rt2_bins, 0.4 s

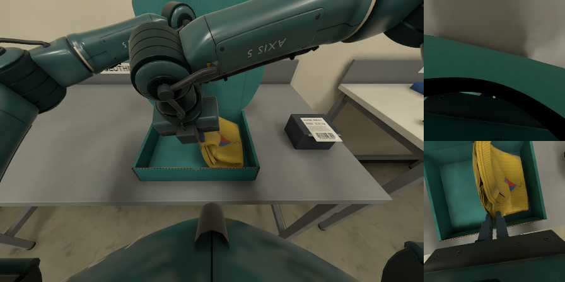R 368 33 133, 40 -11 -91, 1 -99 12, 9. L 544 38 133, 13 -16 -98, 1 -99 16, 6. Base. Head 0 45. Camera 111 0 379, 71 0 -71, 0 -100 0

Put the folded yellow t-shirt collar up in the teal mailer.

0 128 145 110 125 128 128 235 128 145 109 124 128 128 245 128 128 128 128 128
